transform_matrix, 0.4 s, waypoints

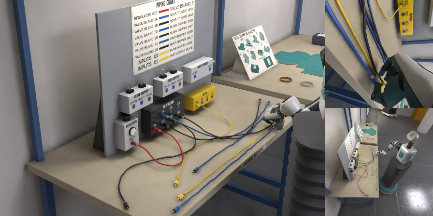R 181 -538 15, -25 -56 -79, 91 -41 0, 8, tips 17 30 105, 18 63 107, 7 44 73, -10 40 65, -21 39 59. Base. Camera 318 1480 963, 19 -90 -40, -98 -20 -1
matrix: 0.324 0.912 -0.251 0.181 0.722 -0.410 -0.557 -0.538 -0.611 -0.001 -0.791 0.015; gripper: 0.008; thumb: 0.017 0.030 0.105; index: 0.018 0.063 0.107; middle: 0.007 0.044 0.073; ring: -0.010 0.040 0.065; little: -0.021 0.039 0.059
base: 0.000 0.000 0.000

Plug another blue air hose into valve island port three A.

matrix: 0.328 0.914 -0.239 0.182 0.739 -0.405 -0.538 -0.539 -0.589 0.000 -0.808 0.003; thumb: 0.017 0.031 0.106; index: 0.018 0.064 0.108; middle: 0.007 0.044 0.074; little: -0.021 0.039 0.060
